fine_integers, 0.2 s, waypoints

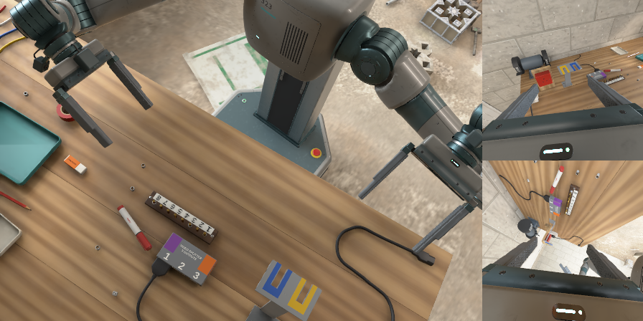R 590 -81 270, 4 84 -54, -95 -15 -29, 128. L 431 464 312, 87 -15 -48, -14 -99 4, 128. Base. Camera 828 334 1079, -37 -20 -91, -62 78 8
58993,-8088,26994,-17936,13122,6743,12800,43062,46360,31198,26043,-1573,15471,12800,0,0,0

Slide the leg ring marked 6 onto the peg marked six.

59019,-7990,26801,-17752,13432,6922,8800,43076,46295,31220,26052,-1590,15490,12800,13,-25,-2
